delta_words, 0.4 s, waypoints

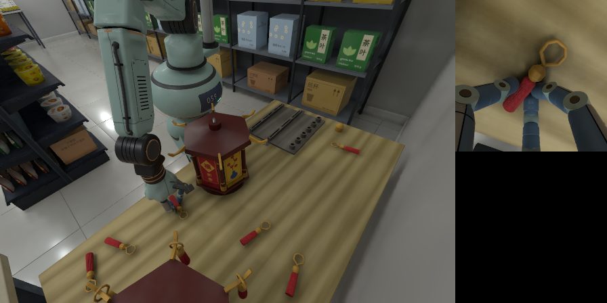R -217 554 350, 3 100 3, -72 5 -69, 10, tips 0 -24 146, 7 5 147, -6 3 146. Base. Camera 562, -5 69 72, 100 8 0

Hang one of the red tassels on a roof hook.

R right 11 up 42 near 22 tipnear 3 ccw 2 close 10t500512495i487492491m513493491 B500500500
